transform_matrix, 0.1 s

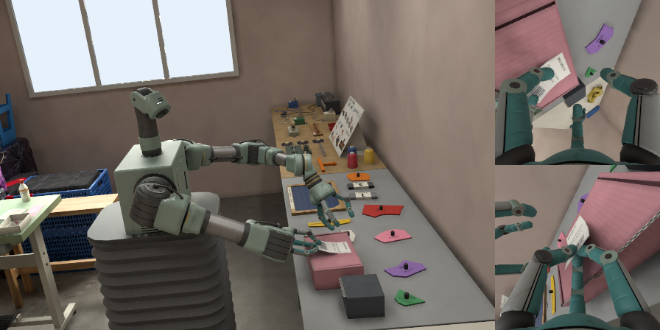R 522 59 98, 95 3 -31, -31 -1 -95, 0, tips 0 -9 146, 6 3 146, -6 3 146. L 610 97 163, 44 -47 -77, 89 32 32, 80, tips 0 48 147, 42 -24 147, -41 -24 146. Base. Camera 362 -1460 934, -3 95 -32, 99 -1 -11
right matrix: 0.027 -0.308 0.951 0.522 -1.000 -0.005 0.027 0.059 -0.003 -0.951 -0.308 0.098; gripper: 0.000; thumb: 0.000 -0.009 0.146; index: 0.006 0.003 0.146; middle: -0.006 0.003 0.146
left matrix: -0.099 0.891 0.444 0.610 0.823 0.324 -0.467 0.097 -0.560 0.319 -0.765 0.163; gripper: 0.080; thumb: 0.000 0.048 0.147; index: 0.042 -0.024 0.147; middle: -0.041 -0.024 0.146
base: 0.000 0.000 0.000

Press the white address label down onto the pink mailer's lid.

right matrix: 0.027 -0.308 0.951 0.522 -1.000 -0.006 0.027 0.058 -0.003 -0.951 -0.308 0.098; thumb: 0.000 0.001 0.142; index: -0.005 -0.003 0.139; middle: 0.005 -0.003 0.139
left matrix: -0.099 0.891 0.444 0.621 0.823 0.324 -0.467 0.078 -0.560 0.319 -0.765 0.156; thumb: 0.000 0.048 0.146; middle: -0.042 -0.024 0.146
